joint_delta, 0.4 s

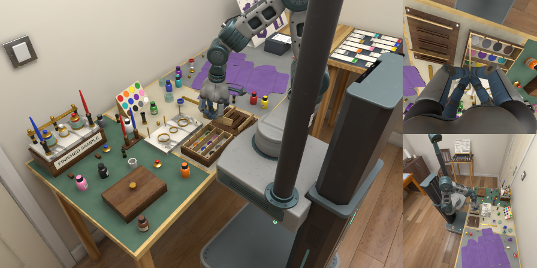R joints 85 -116 8 132 2 35 -36, 342 -16 879, 9 2 -100, 41 91 6, 2, tips 0 -10 156, 11 0 156, 0 11 156, -11 0 156. Torso joints 569. Base. Camera -266 662 1595, 53 -53 -67, -73 -68 -3

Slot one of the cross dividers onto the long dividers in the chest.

R489467549493512458680498t500520487i470499478m500470478r531499477
